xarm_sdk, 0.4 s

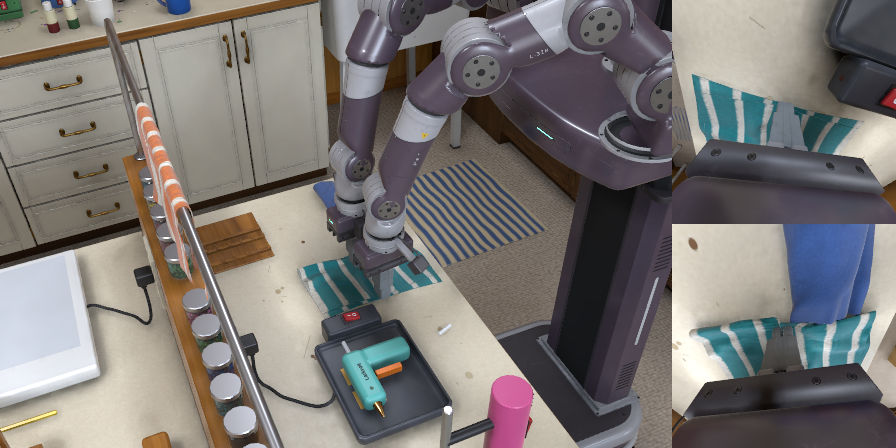R 447 -50 814, 0 5 -100, -99 -11 -1, 2. L 437 46 815, 0 -5 -100, 99 11 0, 0. Base. Camera 823 925 1780, -25 -72 -64, -93 36 -4
right.set_servo_cartesian([446.6, -50.3, 814.4, -179.7, 2.6, -83.4])
right.set_gripper_position(20)
left.set_servo_cartesian([436.9, 45.9, 814.6, -179.8, 2.7, 96.6])
left.set_gripper_position(0)
base.move(0.0, 0.0, 0.0)

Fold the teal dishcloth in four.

right.set_servo_cartesian([446.6, -50.6, 816.0, -179.8, 2.6, -83.4])
right.set_gripper_position(28)
left.set_servo_cartesian([435.8, 45.7, 816.1, -179.7, 2.6, 96.6])
left.set_gripper_position(7)
